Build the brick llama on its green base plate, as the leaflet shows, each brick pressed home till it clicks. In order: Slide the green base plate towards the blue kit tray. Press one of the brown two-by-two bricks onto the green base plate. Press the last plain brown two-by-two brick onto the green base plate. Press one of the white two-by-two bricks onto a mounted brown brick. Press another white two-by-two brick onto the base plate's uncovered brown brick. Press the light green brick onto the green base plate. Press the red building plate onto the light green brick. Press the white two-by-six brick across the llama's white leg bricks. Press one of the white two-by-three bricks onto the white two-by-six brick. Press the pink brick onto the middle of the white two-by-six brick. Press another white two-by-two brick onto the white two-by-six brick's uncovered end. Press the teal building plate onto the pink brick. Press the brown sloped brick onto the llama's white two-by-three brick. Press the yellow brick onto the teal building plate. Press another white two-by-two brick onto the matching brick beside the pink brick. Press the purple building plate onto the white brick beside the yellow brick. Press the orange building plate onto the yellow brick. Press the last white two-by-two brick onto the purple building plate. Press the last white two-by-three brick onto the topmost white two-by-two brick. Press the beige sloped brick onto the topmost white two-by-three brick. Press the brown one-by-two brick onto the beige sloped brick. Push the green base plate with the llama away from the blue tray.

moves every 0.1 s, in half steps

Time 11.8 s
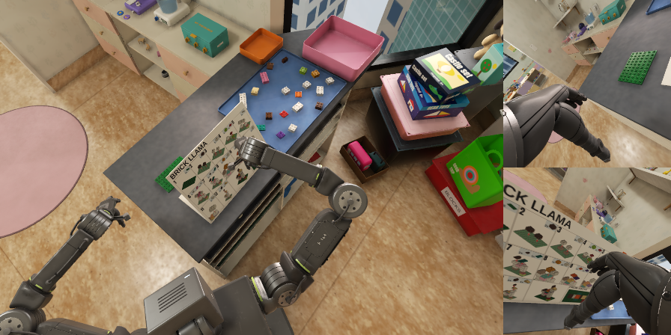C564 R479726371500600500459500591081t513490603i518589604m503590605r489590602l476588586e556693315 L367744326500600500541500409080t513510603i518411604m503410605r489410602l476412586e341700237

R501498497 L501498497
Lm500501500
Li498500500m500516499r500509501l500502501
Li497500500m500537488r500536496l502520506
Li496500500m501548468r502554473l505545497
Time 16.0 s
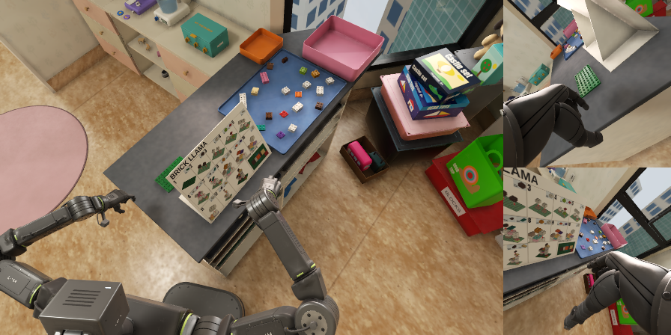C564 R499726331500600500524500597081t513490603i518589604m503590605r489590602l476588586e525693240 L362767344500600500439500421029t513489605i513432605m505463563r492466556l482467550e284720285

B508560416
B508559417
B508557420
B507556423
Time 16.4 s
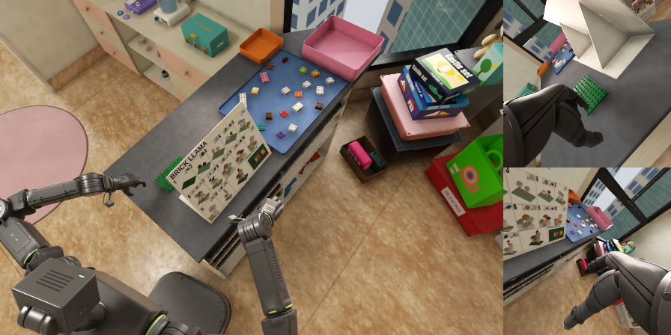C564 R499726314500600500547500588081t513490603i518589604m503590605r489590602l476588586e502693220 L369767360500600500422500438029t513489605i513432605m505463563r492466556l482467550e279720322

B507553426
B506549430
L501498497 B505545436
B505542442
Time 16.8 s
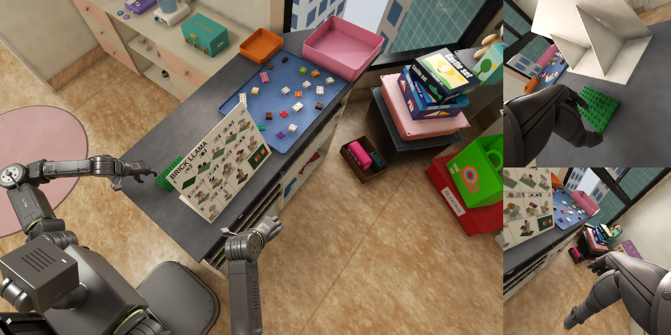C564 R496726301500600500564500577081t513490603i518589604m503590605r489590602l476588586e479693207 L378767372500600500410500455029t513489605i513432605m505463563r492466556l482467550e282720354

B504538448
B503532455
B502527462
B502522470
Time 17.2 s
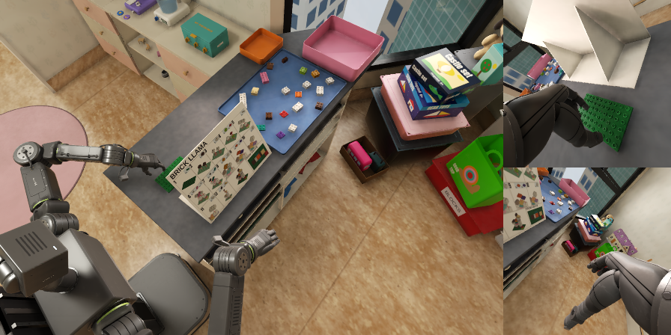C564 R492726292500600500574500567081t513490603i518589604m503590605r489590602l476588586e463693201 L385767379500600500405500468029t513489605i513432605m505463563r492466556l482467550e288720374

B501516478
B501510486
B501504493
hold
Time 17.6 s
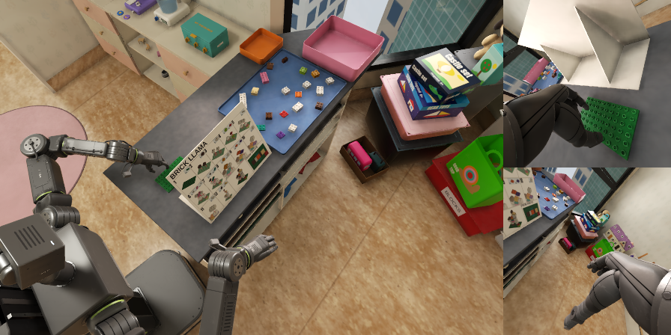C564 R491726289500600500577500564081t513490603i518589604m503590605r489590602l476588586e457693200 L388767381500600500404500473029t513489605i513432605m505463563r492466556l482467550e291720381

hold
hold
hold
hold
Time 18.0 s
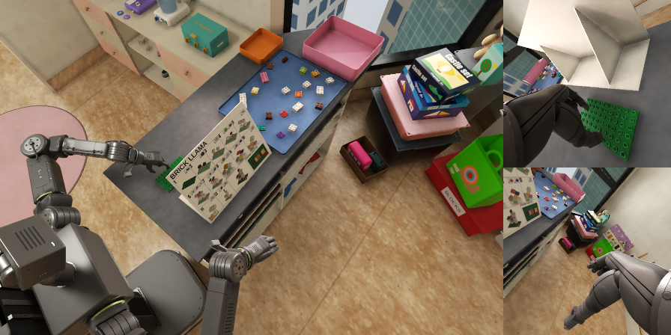C564 R491726289500600500577500564081t513490603i518589604m503590605r489590602l476588586e458693200 L389767381500600500404500473029t513489605i513432605m505463563r492466556l482467550e291720380

hold
hold
L500512496
L503530492
L505560487
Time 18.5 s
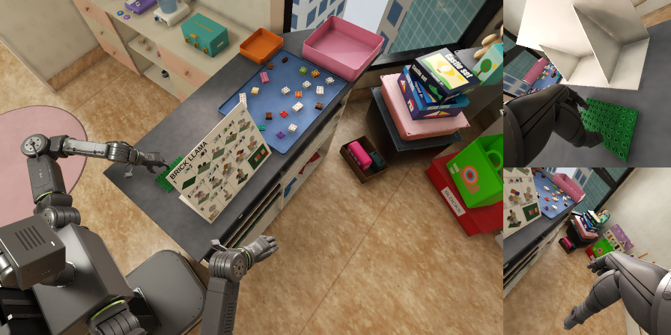C564 R491726289500600500577500564081t513490603i518589604m503590605r489590602l476588586e458693200 L389769380500600500404500473029t513489605i513432605m505463563r492466556l482467550e291721381

L506580484
L505578485
L502562490
L500542496
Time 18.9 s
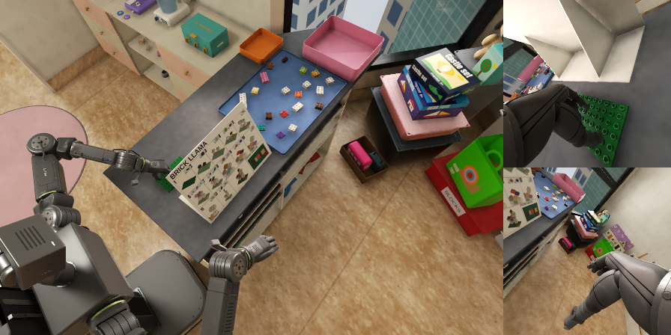C564 R491726289500600500577500564081t513490603i518589604m503590605r489590602l476588586e458693200 L390781378500600500404500473029t513490605i513432605m505463563r492466556l482467550e294722382

L499528498
L499518498
L497512499
hold
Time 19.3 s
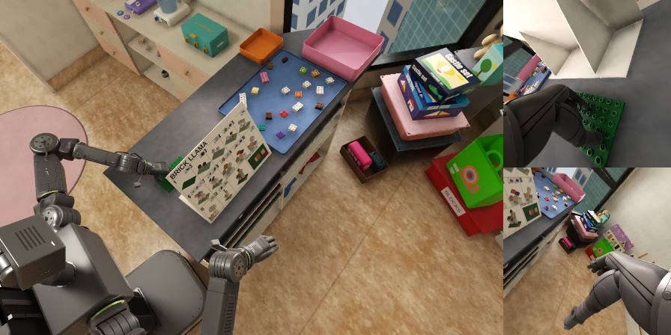C564 R491726289500600500577500564081t513490603i518589604m503590605r489590602l476588586e457693200 L390785378500600500404500473029t513490605i513432605m505463563r492466556l482467550e295723383

hold
Lt500501500
Li499500500
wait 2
L503504507501498502500
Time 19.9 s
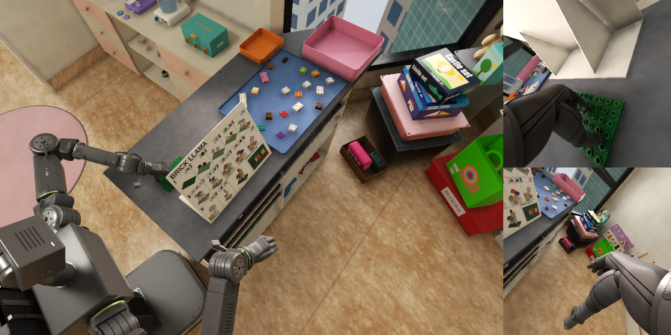C564 R491726288500600500577500564081t513490603i518589604m503590605r489590602l476588586e458693200 L390785378500600500404500473029t512489604i513432605m505463563r492466556l482467550e295723383

L508502518501496502500i500499500
L516502539500492500500t500501500
L523504555500488500500
L530502565500484500500
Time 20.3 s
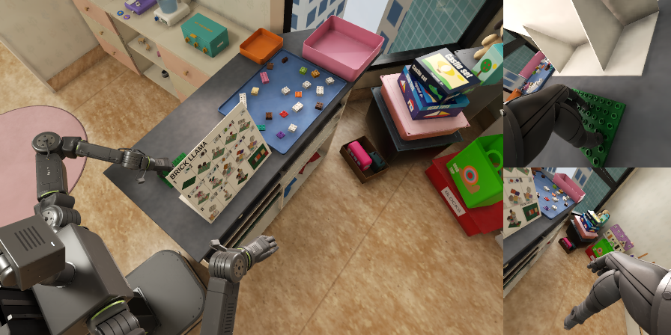C564 R491726289500600500577500564081t513490603i518589604m503590605r489590602l476588586e458693200 L393786384500600500405500468030t512491604i513432605m505463563r492466556l482467550e298722384

L532502571501480502500t500499500i499498501e544488516
L536502574501478502500e548484516
L536502574500476500500e550486516
L534502575502474499500e549490514
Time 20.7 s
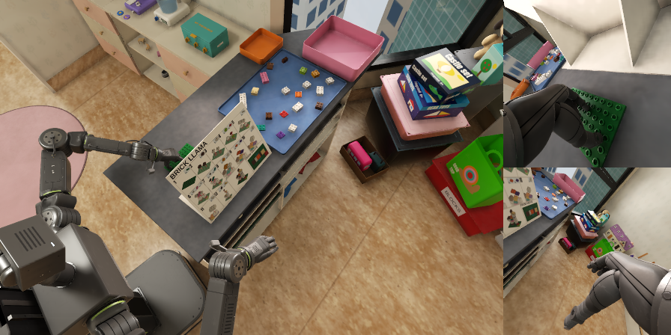C564 R491726288500600500577500564081t513490603i518589604m503590605r489590602l476588586e458693200 L399785396500600499410500457029t512490604i513433606m505463563r492466556l482467550e305720386

L534502575502472499500t501500500i499497500
L534502575501472502500
L533504573501472502500i499497499
L533504573501472502500
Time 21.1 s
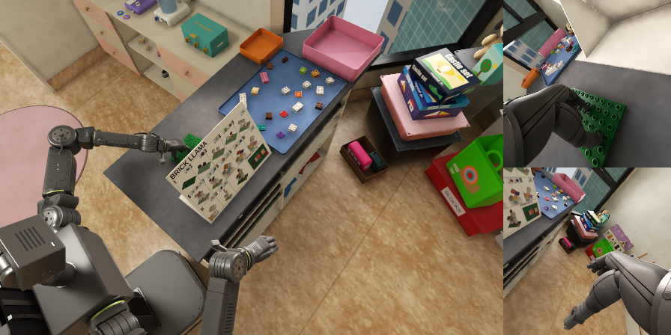C564 R491726288500600500577500564081t513490603i518589604m503590605r489590602l476588586e457693200 L405785409500600500417500444029t512490604i512433605m505463563r492466556l482467550e313719388

L533504573502470499500i500496499
L533504573502470499500
L535504572500470500500t502500500i500495500
L533502573500472500500e567500504
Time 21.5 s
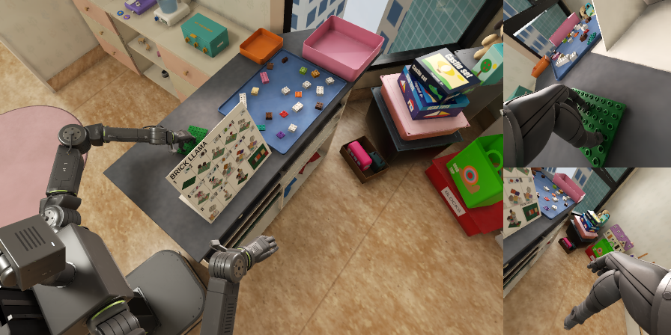C564 R491726288500600500577500564081t513490603i518589604m503590605r489590602l476588586e457693200 L411785421500600499428500431029t513490604i513432605m505463563r492466556l482467550e322719390

L534502575502472499500e568500502
L534504575503474501500e571502498
L535502572503474501500i499496501e575510497
L535502572500476500500t500501500e580514494
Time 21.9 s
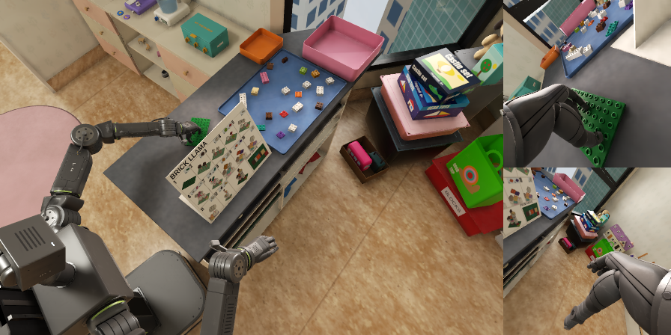C564 R491726288500600500577500564081t513490603i518589604m503590605r489590602l476588586e458693200 L417785433500600500439500421029t513489604i512431605m505463563r492466556l482467550e334719390

L534504575500476500500
L533504573502480499500
L532504569503482501500t500502500i500497500
L526504556502486499500t500502501
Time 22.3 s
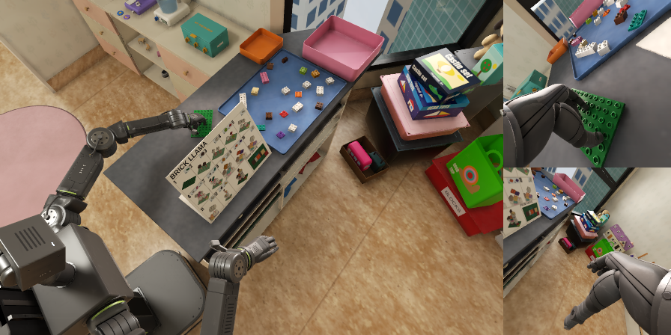C564 R491726288500600500577500564081t513490603i518589604m503590605r489590602l476588586e457693200 L423785445500600500448500414030t513490604i512431606m505463563r492466556l482467550e347723387

L517504540
L509504522
Li500497500
L499504503500498500500t500497500i501503500m500500499
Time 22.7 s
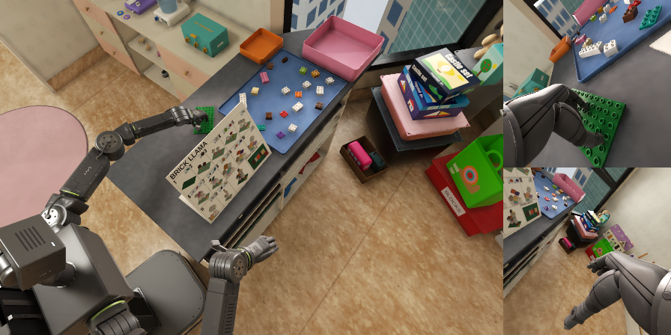C564 R491726288500600500577500564081t513490603i518589604m503590605r489590602l476588586e457693200 L425785449500600500451500413031t513492605i512432606m505463563r492466556l482467550e354726385

Lt500488499i501511499m500500497r500500498l501500498
Lt501480497i502519497
Lt501479496i502520496m500500497r500500497
L497496499t501486498i501510498m500500497l500500498
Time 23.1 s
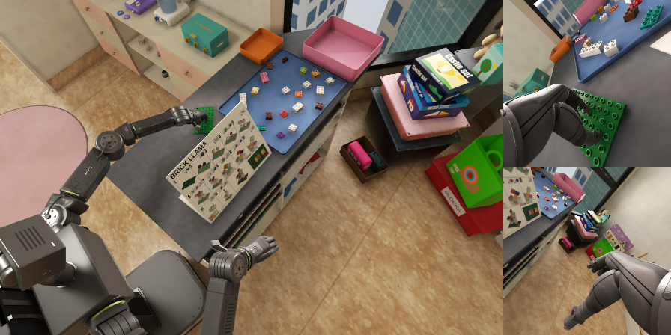C564 R491726288500600500577500564081t513490603i518589604m503590605r489590602l476588586e457693200 L425785449500600500451500413019t512484604i513441605m505463559r492466553l482467548e354726385

L497480499t501492499i500505499r500500498
L492454492500502500500t501495499i500504499m500500497r500500498l500500498
L484416478500506500500t501497500i500503500r500500498l500500498
L468396455500512500500t500503500i500498500r500499498e425432517
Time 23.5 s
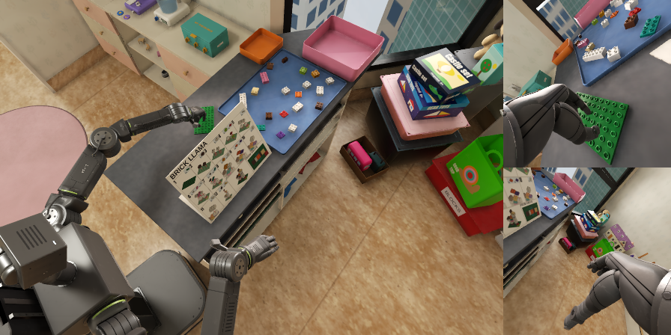C564 R492726289500600500577500564081t513490603i518589604m503590605r489590602l476588586e457693200 L424777448500600500450500414013t513479604i513444604m505463556r492466551l482467546e350722386

L449396431500518500500t499508501i499490501m500500505r500500502l500501503e396428516
L435414413498522501500t499510501i499488501l500501503
L446444429498518501500t500507500m500500505
Lm500500503r500500502l500500501
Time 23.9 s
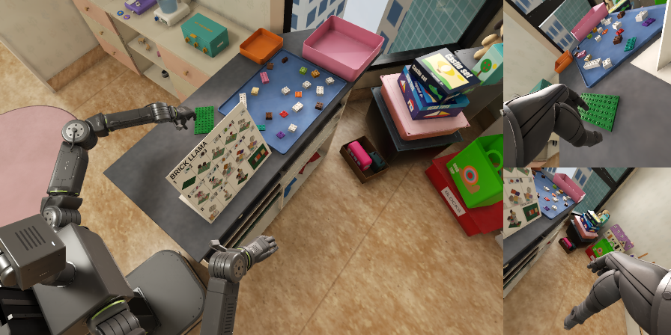C564 R491726288500600500577500564081t513490603i518589604m503590605r489590602l476588586e457693200 L415764436500600501441501419029t512489605i512432605m505463561r492466553l482468548e332711389

Lr500500502l501500502
L498498494
hold
hold
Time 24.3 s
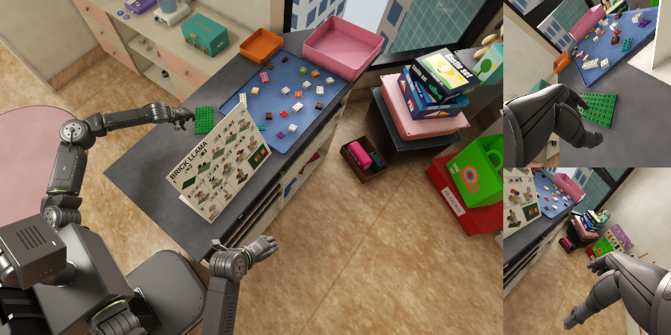C564 R491726289500600500577500564081t513490603i518589604m503590605r489590602l476588586e457693200 L415763435500600500440500420030t513490604i512432605m505463563r492466555l482468550e330711389

L487490486500502500500
L476482469500504500500
L455466441500512500500
L437454414500518500500
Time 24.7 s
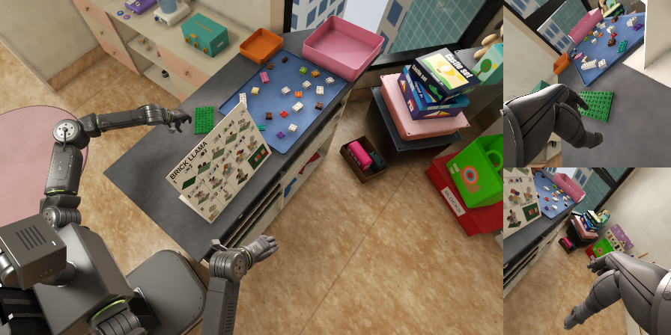C564 R491726289500600500577500564081t513490603i518589604m503590605r489590602l476588586e457693200 L410760429500600501437500422030t513490604i512431605m505463563r492466555l483468550e324710389

L422442394500526500500
L413438383498532501500
L410434380498536501500e388512472
L410434380498538501500e397516468
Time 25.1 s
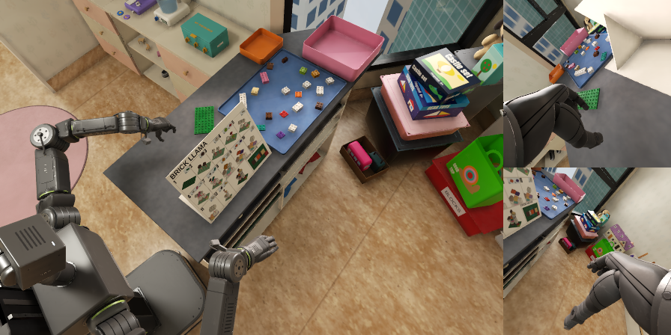C564 R491726289500600500577500564081t513490603i518589604m503590605r489590602l476588586e457693200 L396749410501600501424501435030t513490604i512431605m505463563r492466555l483468550e305712385

L412434379496538502500
L412436379496536502500
L413438383496534502500
L418442389498530501500
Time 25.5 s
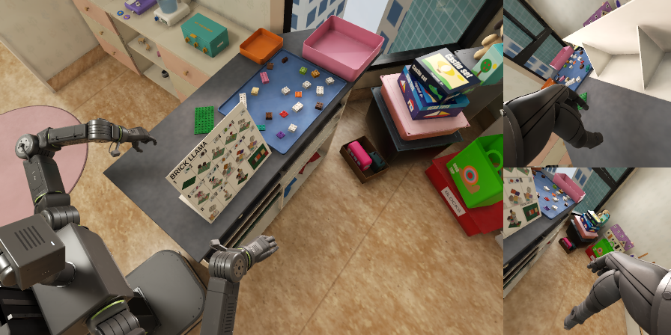C564 R491726289500600500577500564081t513490603i518589604m503590605r489590602l476588586e458693200 L381739390501600501413502451030t513490604i512431605m505463563r492466555l483468550e289716379

L434454411499522503500
L452466433497514503500
L474480463
hold
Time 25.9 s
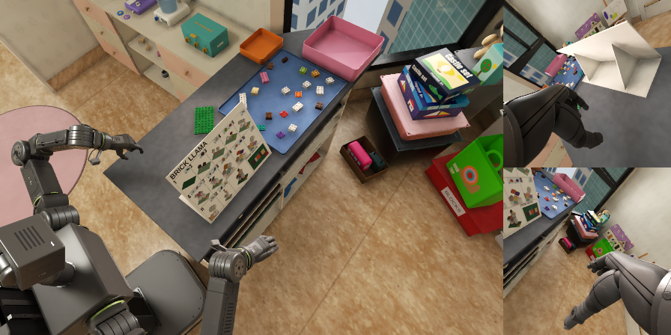C564 R491726289500600500577500564081t513490603i518589604m503590605r489590602l476588586e458693200 L374733380501600500409501458030t513490604i512431605m505463563r492466555l483468550e284720376

L495498493
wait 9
R498498496
hold
hold
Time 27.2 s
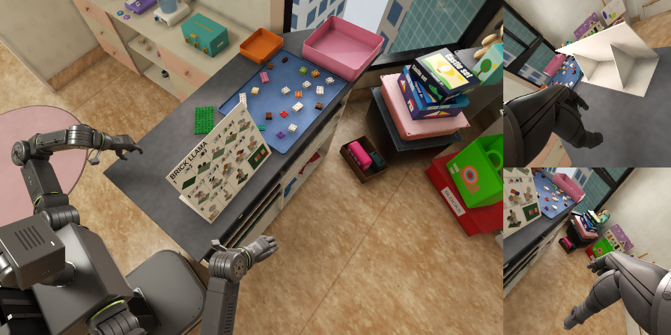C564 R491726288500600500577500564081t513490603i518589604m503590605r489590602l476588586e458693200 L374733379500600500409500458030t513490604i512431605m505463563r492466555l483468550e284720376

hold
R497498499 L499498498
R497490499e501490502 L499490498e500492500
R497476499e501476502 L499476498e500478500
R499458498e501460502 L497458499e500460500
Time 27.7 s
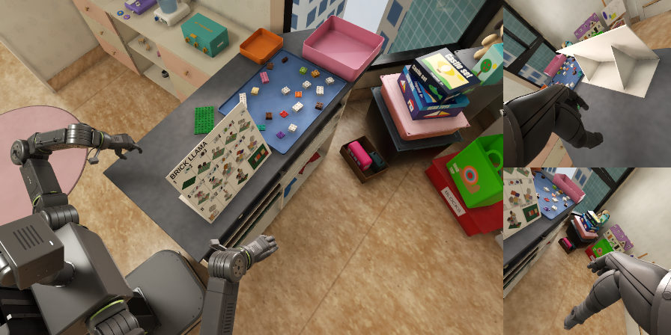C564 R491724289500600500577500564081t513490603i518589604m503590605r489590602l476588586e457691200 L374731379500600500409500458030t513490604i512431605m505463563r492466555l483468550e284719376

R499442498e501448502 L497442499e503448501
R499436498e499444503 L497436499e503442501
R499436498e499444503 L499436498e503442501
R499442498e501446502 L499442498e501446502
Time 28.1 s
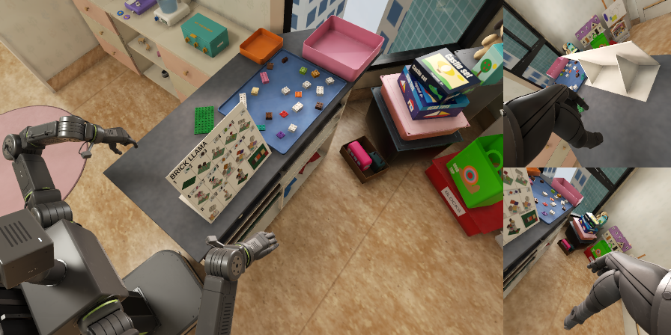C564 R491713288500600500577500564081t513490603i518589604m503590605r489590602l476588586e457682200 L374721379500600500409500459030t513490604i512431605m505463563r492466555l483468550e284710376

R499446498e501448502 L499446498e500448500
R497448497e500448500 L499448498e500448500
R497450497e500448500 L499450498e500448500
R497452499e500448500 L499450498e499450498
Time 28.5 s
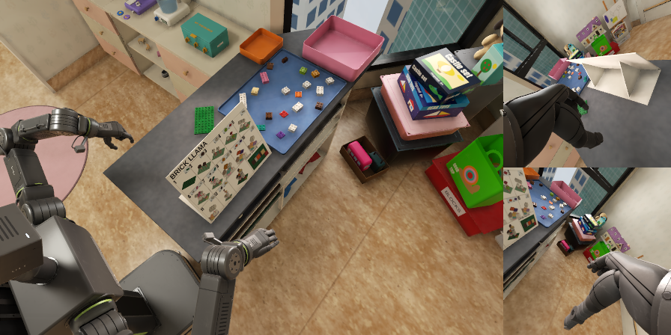C564 R491705288500600500577500564081t513490603i518589604m503590605r489590602l476588586e457674200 L374712379500600500409500458030t513490604i512431605m505463563r492466555l483468550e284701376

R499460498e503452501 L497458499e497454497
R499472498e503466501 Le497468497
hold
hold
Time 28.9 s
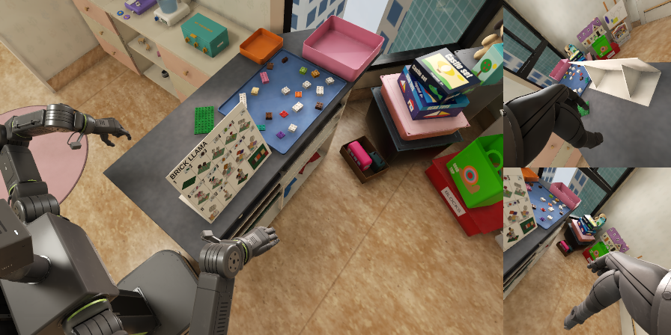C564 R491700288500600500577500564081t513490603i518589604m503590605r489590602l476588586e458667200 L373708380500600500409500458030t513490604i512431605m505463563r492466555l483468550e283695376

hold
L499496498
hold
Ri501500500r500487501l500496502
Ri502500500m501500500r500463494l502476506
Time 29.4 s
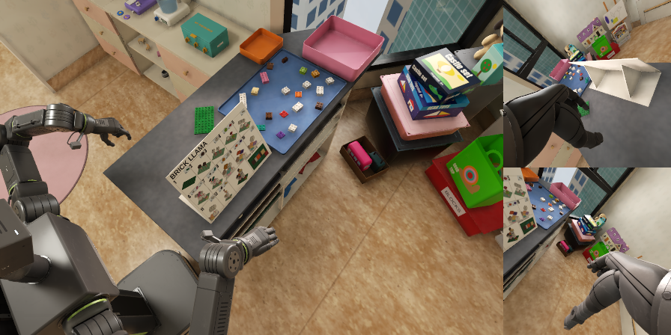C564 R491700288500600500577500564081t513490603i518589604m503590605r489583603l476585587e457667200 L374708380500600500409500458030t513490604i512431605m505463563r492466555l483468550e284694376

Rm502500500r502447471l505451493
Rr502458456l506450470
Rr502481462l504469460
Rr501496482l501492473
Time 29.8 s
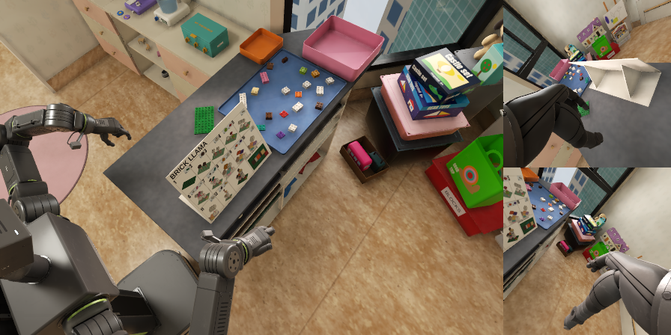C564 R491700288500600500577500564081t513490603i520589604m505590605r491534560l482532558e457667200 L374708380500600500409500458030t513490604i512431605m505463563r492466555l483468550e284694376

Rl500500489
Rr500500498
R497502499501500502500r500500496l501501497
R492508501503500507500l500501497
R482516503507500517500r500500498
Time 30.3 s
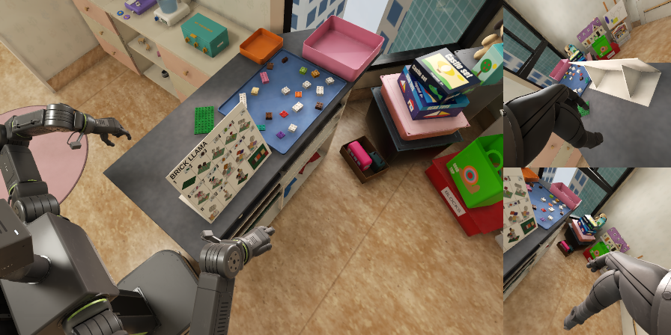C564 R491701289499600500577501564081t513489603i520589604m505590605r492534556l482533551e458667200 L374708380500600500409500458030t513490604i512431605m505463563r492466555l483468550e284694376

R470526506513500529500
R458534509518502542500
R448538511525504554500
R438538513530506565500e505536481
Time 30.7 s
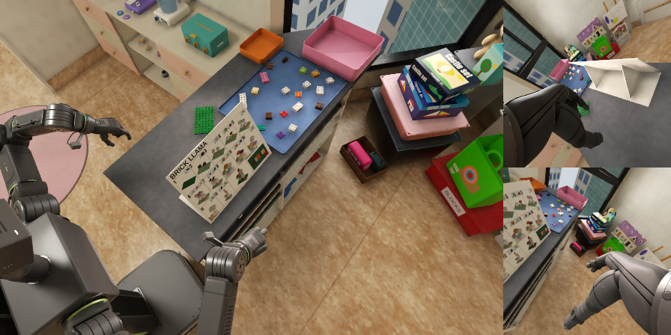C564 R484706291478597510576511564081t513489603i520589604m505590605r492534556l482533550e459672198 L374708380500600500409500458030t513490604i512431605m505463563r492466555l483468550e284694376

R430532514535510578500e502542475
R426522516540516589500e501550471
R431506516545522600500e497554468
R443490513549530610500
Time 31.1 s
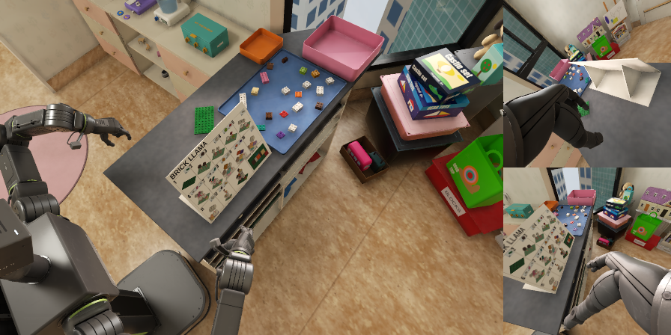C564 R471710295438571532570533563081t513489603i520589604m505590605r492534556l482533550e459679193 L374708380500600500409500458030t513490604i512431605m505463563r492466555l483468550e283694376

R463472509551538620500
R489460500549548627500
R523454488548556634500
R562458472547564641500
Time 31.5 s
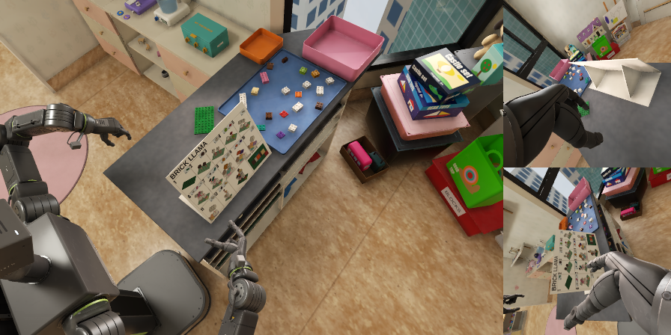C564 R467702297422504563552560561081t513489603i520589604m505590605r492534556l482533550e456690186 L374708380500600500409500458030t513490604i512431605m505463563r492466555l483468550e284694376

R597472452544572644500
R629498430539578649500
R647530405534582653500
R653568379532586656500
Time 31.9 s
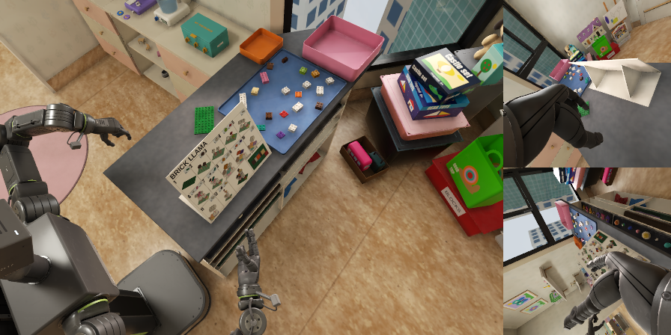C564 R487698287481441578518576562081t513489603i520589604m505590605r492534556l482533550e448699177 L374708380500600500409500458030t513490604i512431605m505463563r492466555l483468550e284694376

R644606354527586656500e429526439
R622638333524586655500e423516441
R589664321524584653500e423502446
R549676314525582650500e420492449
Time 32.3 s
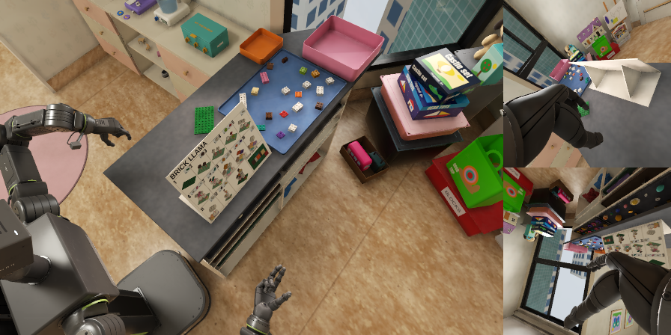C564 R512719261569454556484566574081t513489603i520589604m505590605r492534556l482533550e436702167 L374708379500600500409500458030t513490604i512431605m505463563r492466555l483468550e284694376

R509680311525580646500e420484454
R473670307528580642500e417476459 Le500500500
R444654302531584639500e413468463 Le502500499
R422628292537590634500e409462469
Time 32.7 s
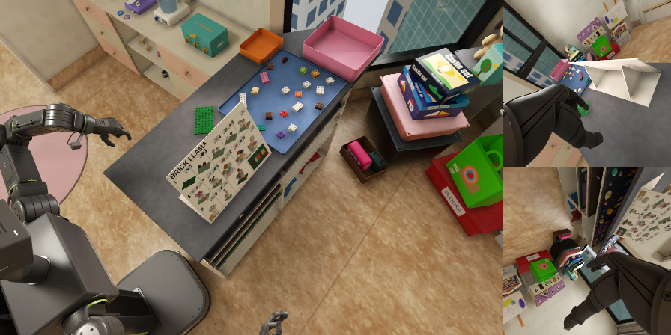C564 R512751228597523512480535592081t513489603i520589604m505590605r492534556l482533550e423699160 L374708379500600500409500458030t513490604i512431605m505463563r492466555l483468550e284694376

R404594289541596628500e406452473
R392556298546600619500e407442481
R387520322549598605500e410434488
R392490353549592590500e425434497
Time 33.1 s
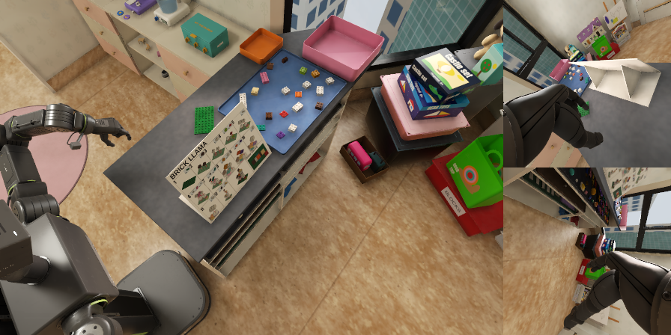C564 R494765193555582482520508598081t513489603i520589604m505590605r492534556l482533550e406691156 L374708379500600500409500458030t513490604i512431605m505463563r492466555l483468550e284694376

R403468385547584574500
R418456413541572561500
R433452435536558548500e451452508
R448456455530546535500e465460509
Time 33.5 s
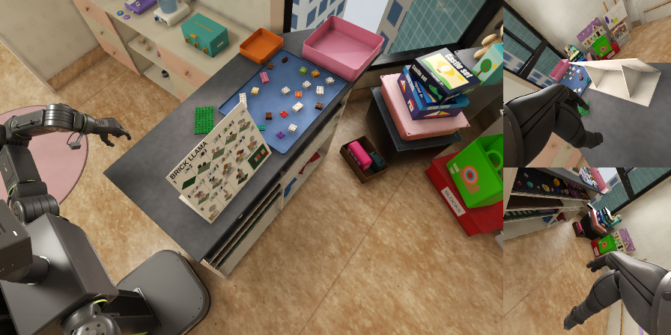C564 R478760176512599490559501581081t513489603i520589604m505590605r492534556l482533550e396681156 L373708379500600500409500458030t513490604i512431605m505463563r492466555l483468550e284694376

R463464470524534525500e475468508
R478474483515522515500
hold
hold
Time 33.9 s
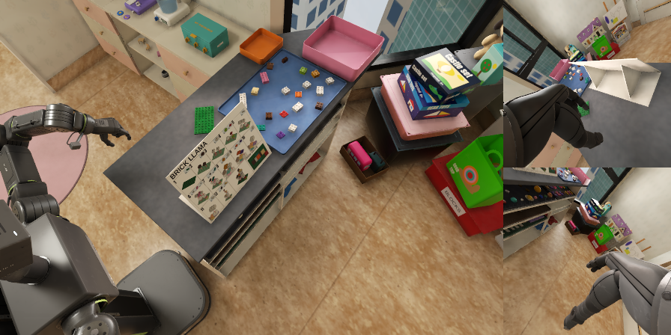C564 R472755173500600500571500570081t513489603i520589604m505590605r492534556l482533550e392677158 L373708379500600500409500458030t513490604i512431605m505463563r492466555l483468550e284694376

hold
hold
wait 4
B500499501
B499496505
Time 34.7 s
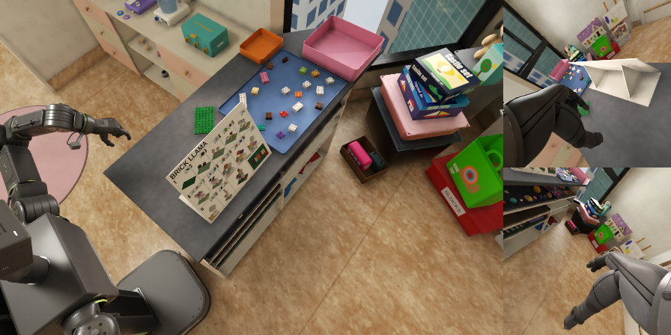C564 R473755173500600500571500570081t513489603i520589604m505590605r492534556l482533550e392677157 L373708379500600500409500458030t513490604i512431605m505463563r492466555l483468550e284694376

B499492512
B498488520
B498483527
B497479533
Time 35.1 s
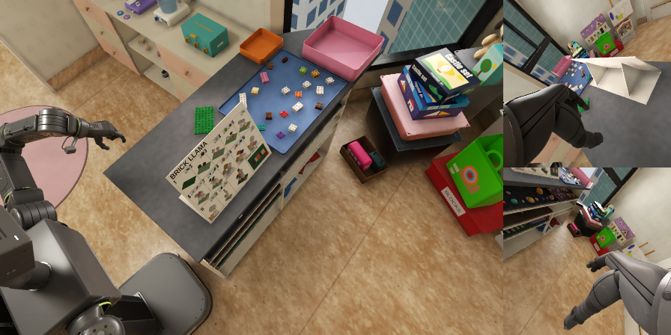C564 R481755176500600500567500575081t513489603i520589604m505590605r492534556l482533550e400677156 L369708376500600500412500452030t513490604i512431605m505463563r492466555l483468550e280694368

B496475539
B496471545
B496467551
B496463557
